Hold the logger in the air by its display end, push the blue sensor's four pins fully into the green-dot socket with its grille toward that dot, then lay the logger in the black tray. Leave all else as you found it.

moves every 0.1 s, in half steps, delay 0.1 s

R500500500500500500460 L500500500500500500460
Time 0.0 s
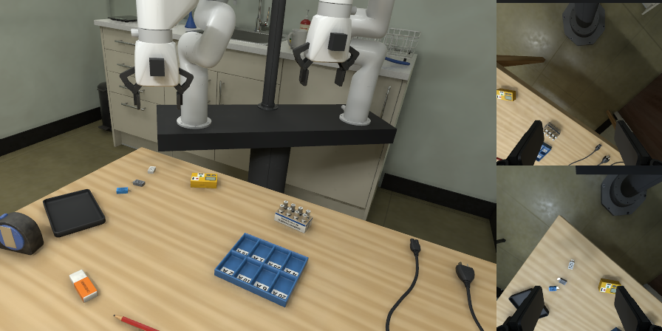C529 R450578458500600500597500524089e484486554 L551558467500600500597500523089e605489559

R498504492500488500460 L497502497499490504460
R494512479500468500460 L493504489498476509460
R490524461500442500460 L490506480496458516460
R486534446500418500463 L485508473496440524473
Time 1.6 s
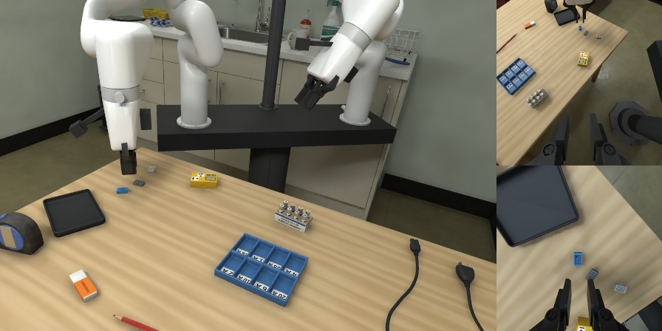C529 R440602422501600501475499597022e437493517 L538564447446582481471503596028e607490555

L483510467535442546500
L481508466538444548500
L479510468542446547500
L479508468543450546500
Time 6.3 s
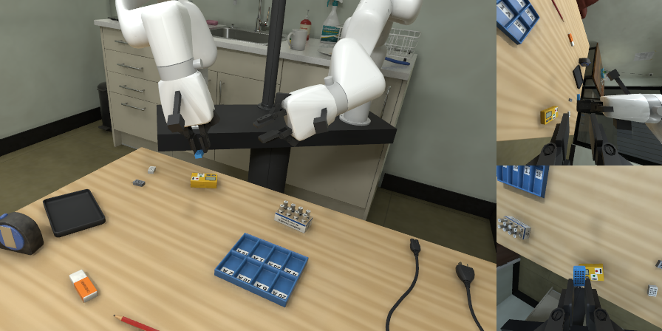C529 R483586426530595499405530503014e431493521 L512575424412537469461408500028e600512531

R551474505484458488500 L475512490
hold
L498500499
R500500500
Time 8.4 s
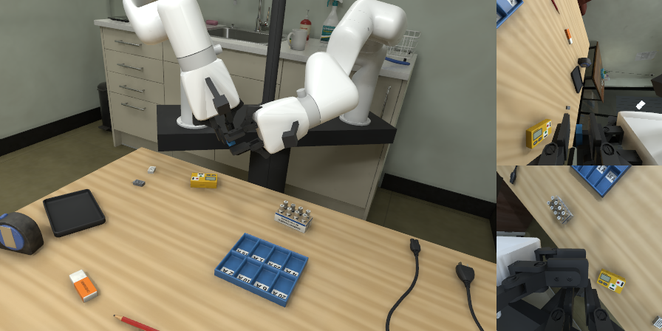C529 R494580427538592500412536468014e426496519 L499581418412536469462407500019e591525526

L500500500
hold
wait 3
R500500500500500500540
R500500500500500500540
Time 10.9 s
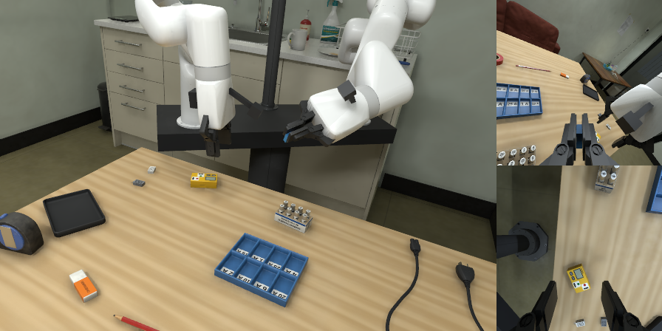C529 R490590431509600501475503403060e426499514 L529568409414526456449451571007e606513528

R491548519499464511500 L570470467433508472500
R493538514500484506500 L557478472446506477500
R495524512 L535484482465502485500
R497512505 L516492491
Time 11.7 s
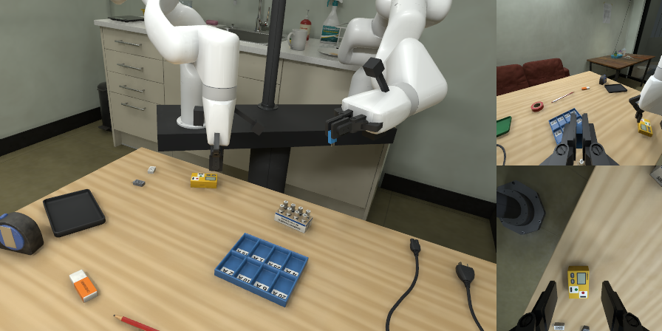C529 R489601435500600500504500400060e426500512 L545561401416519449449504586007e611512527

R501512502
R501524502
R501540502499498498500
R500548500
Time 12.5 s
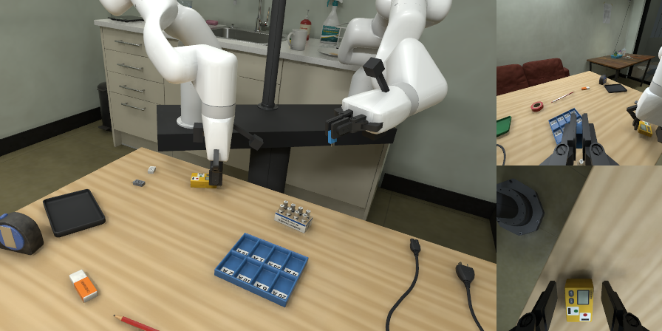C529 R489612436500600500505500400060e426504507 L545561401416519449449504586007e611512527

R499508498
R500504500
hold
hold
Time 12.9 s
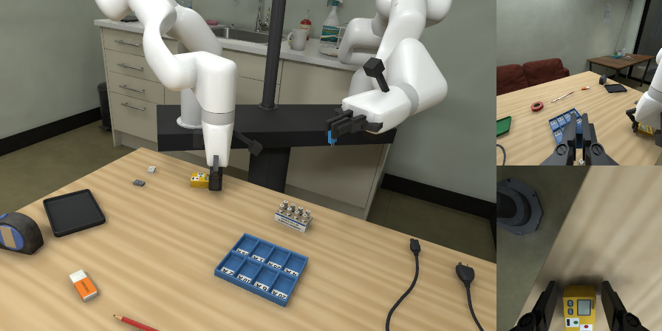C529 R489615436500600500504500400060e425506506 L545561401416519449449504586007e611512527

hold
R500500500500500500460
R500500500500500500460
R500500500500500500460
R500500500500500500460
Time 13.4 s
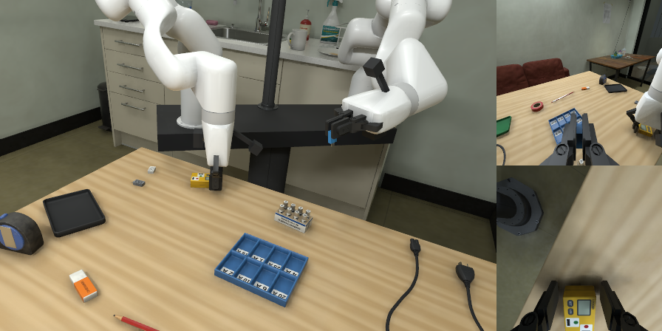C529 R489615436500600500504500400050e425505506 L545561401416519449449504586007e611512527

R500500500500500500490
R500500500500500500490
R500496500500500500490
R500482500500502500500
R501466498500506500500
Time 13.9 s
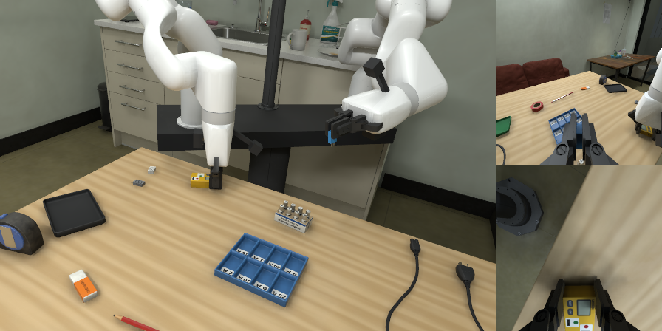C529 R489615436500600500504500400039e425505506 L545561401416519449449504586007e611512527

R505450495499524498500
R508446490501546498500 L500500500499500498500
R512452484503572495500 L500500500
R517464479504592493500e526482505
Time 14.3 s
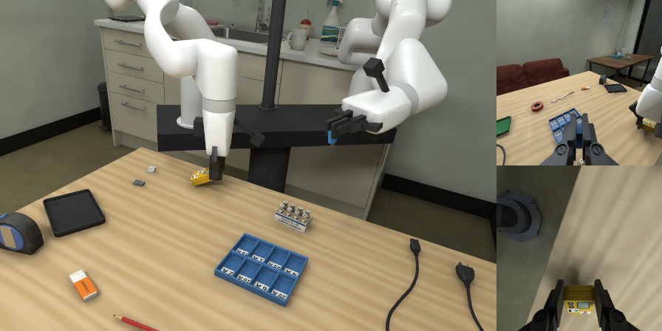C529 R489606435501600499489499401040e427501510 L545561401416519449449504586007e611512527

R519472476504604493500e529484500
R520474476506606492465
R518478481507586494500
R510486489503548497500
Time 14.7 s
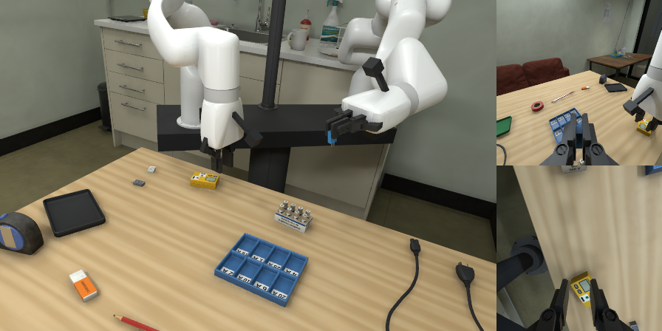C529 R492601431505600500437503423029e433498510 L545561401416520449449505586007e611512527

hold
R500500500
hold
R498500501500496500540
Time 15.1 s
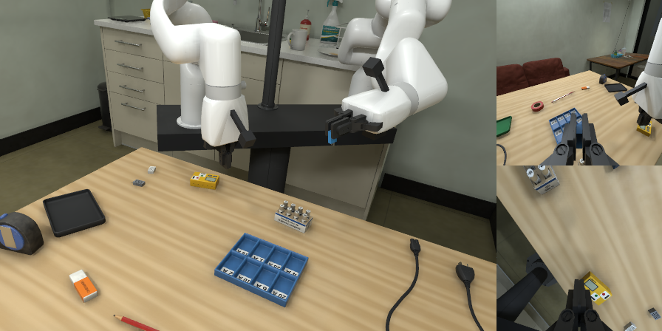C529 R494598429507600500417506445000e435497511 L545561401416520449449505586007e611512527

R495500505499480502540
R492502508497458503540
R485506514495432505540
R482508517496416507535
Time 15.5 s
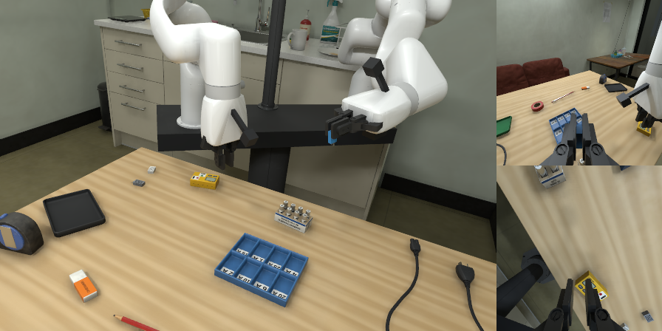C529 R494598430506600500422505438016e435497511 L545561401416520449449505586007e611512527

R482508517498416509500e473512499 L502500499
R487508514500428506500
R486510510499450504500
R494508508499468502500
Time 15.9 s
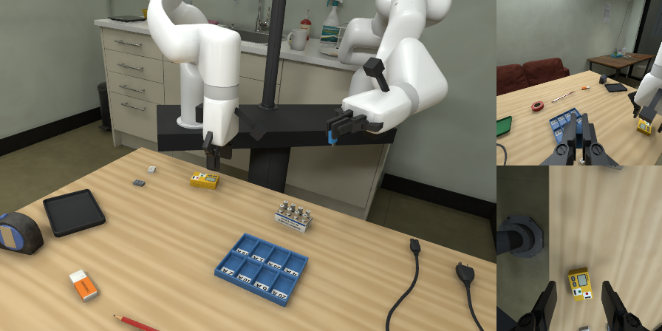C529 R490600433501600500469501405060e430499511 L546561401416520449449505586007e611512527

R499504504501486502500
hold
hold
R499500498500500500500
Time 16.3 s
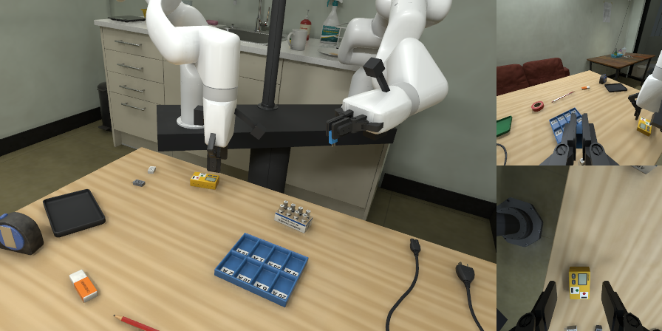C529 R489601434500600500483500402060e429499511 L546561401416520449449505586007e611512527

hold
hold
R500508500
R501520502
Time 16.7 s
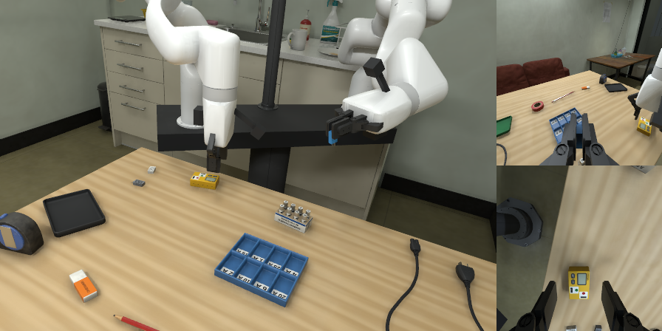C529 R489601434500600500483500401060e429499511 L546561401416520449449505586007e611512527

R499536502
R498548501
R498550499
R500546500
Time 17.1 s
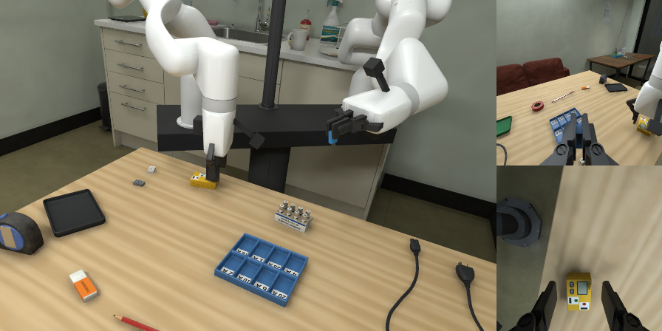C529 R489608434500600500483500402060e429501509 L546561401416520449449505586007e611512527

R500534500
R500522500
R500510500
hold
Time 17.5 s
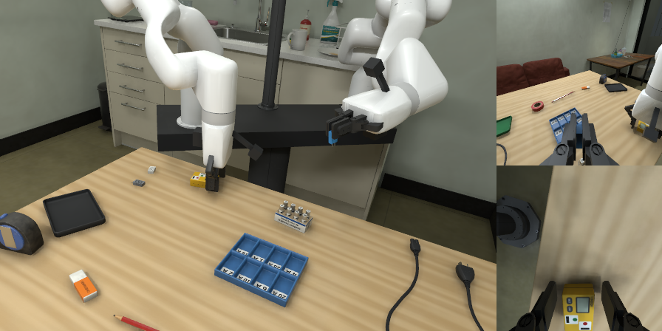C529 R489614434500600500483500401060e429504505 L546561401416520449449505586007e611512527

hold
hold
R500500500500500500460
R500500500500500500460
R500500500500500500460
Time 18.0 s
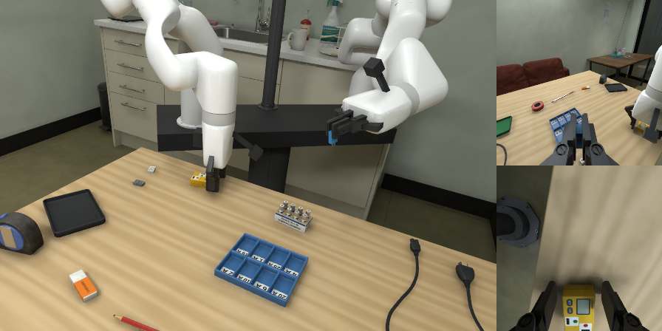C529 R489615434500600500483500402059e429504505 L546561401416520449449505586007e611512527

R500500500500500500460
R500500500500500500490
R500500500500500500490
R500500500500500500490
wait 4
R500482500500502500500e496496507
R501464498500508500500e496490516
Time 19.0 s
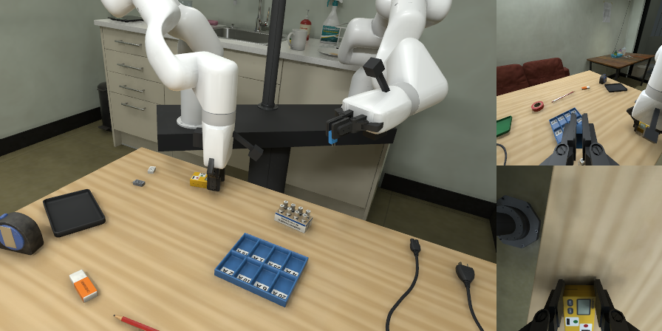C529 R489615434500600500483500401039e429504505 L546561401416520449449505586007e611512527

R506446492499526498500
R511442489501550496500
R514448484502578493500
R519460478504598493500
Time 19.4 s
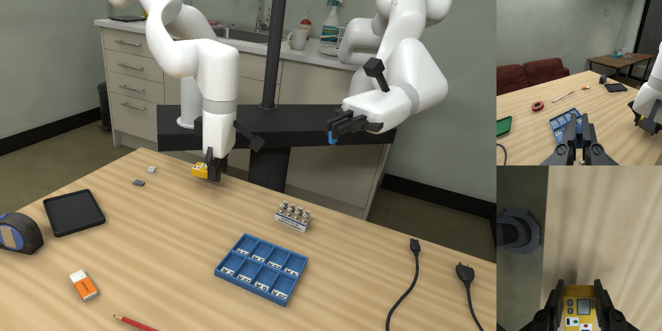C529 R490606433501600500466500406039e430501509 L546561401416520449449505586007e611512527

R520468476506608492500e534484503
R522468475506610492500e532486502 L498500501
R520468476508610492500e532486504 L486504508500504500500
R522468475508610492500e534486503 L470508518500508500500
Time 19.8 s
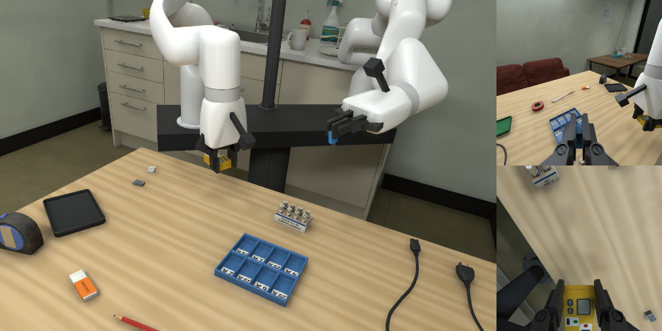C529 R494599429507600501414506449039e436497510 L546561401416520449449505586007e611512527

R522468475511610493500e533488501 L447512533500514500500
R520470476512610493500e531490500 L433514543500518500500
R520468476514610492500e529492500 L426516547500520500500
R521468478516610491500e527494499 L426518547500520500500
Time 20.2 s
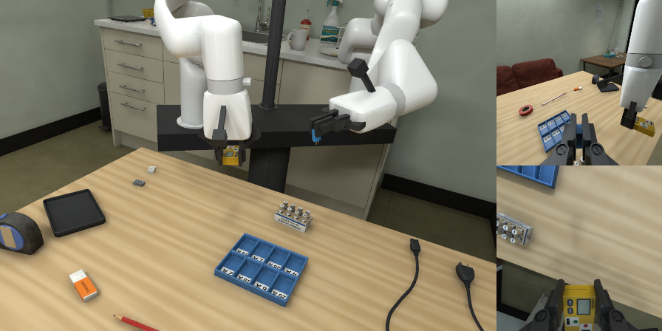C529 R497593424512599501401511513039e442494510 L539562405413520454454505589007e609512527

R522468475517610493500e526496497 L426518547500520500500
R521470478517606493500e524498496 L428518542500518500500
R518474481515590494500 L432518533500516500500
R512480484513566494500 L440518522500512500500
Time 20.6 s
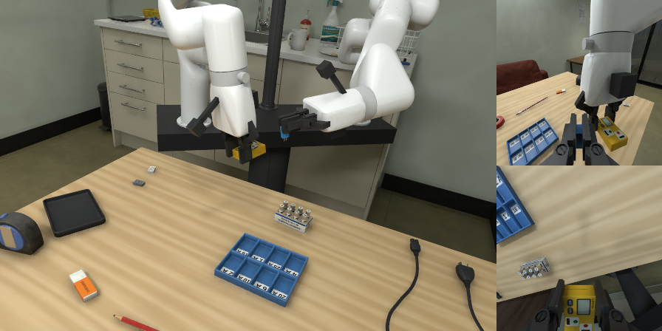C529 R502587419518598501444509583039e447493510 L523566415407520468468505595007e606514527

R508490492508536498500 L456518508
R503498497504514499500 L471518500
L484512496
hold
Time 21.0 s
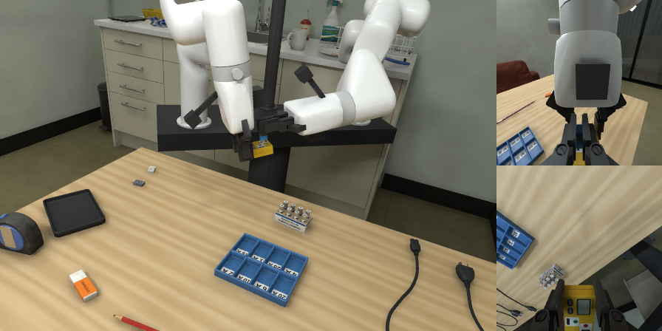C529 R504584417520598501473505596039e449493510 L513570417406520473473505596007e602518525

R498500501500500500500
hold
hold
hold
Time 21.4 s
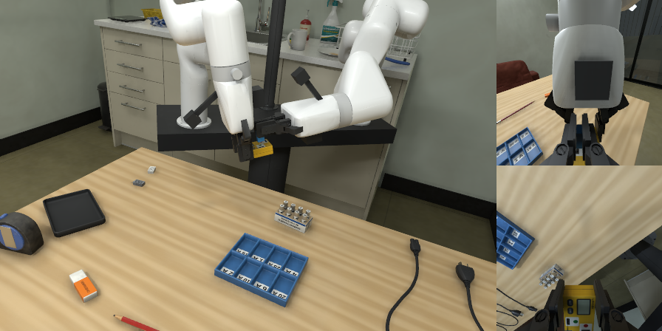C529 R504584417520598501473505596039e449493510 L512570417406520473473505596007e602519525

L499504498
L499506498
hold
L500502500
hold
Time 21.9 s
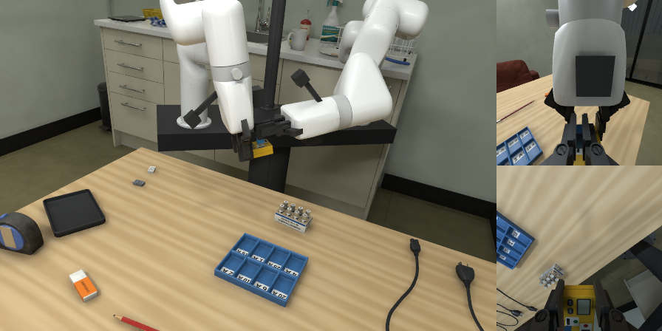C529 R504584417520598501473505596039e449493510 L512571417406520473473505596007e602520524

hold
L502502499
L502506501
L502508501
L502510501
L504512499
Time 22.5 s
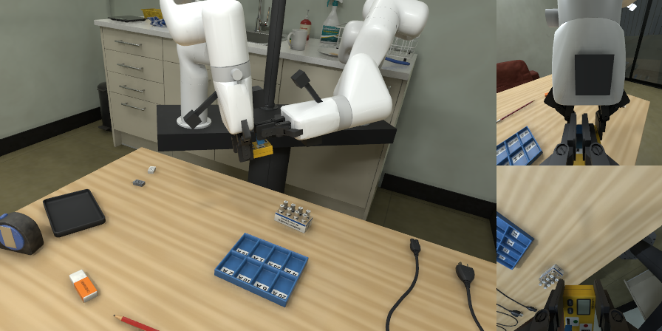C529 R504584417520598501473505596039e449493510 L513572417406520473473505596007e602520524

L504514499
L504516499
L504516499
L504516499
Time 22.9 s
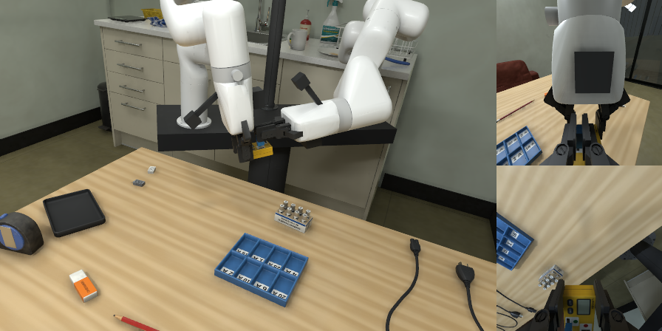C529 R504585417520598501473505596039e449493510 L513573417406519473473505596007e602520524

L506516498
hold
hold
R500494500 L504514499
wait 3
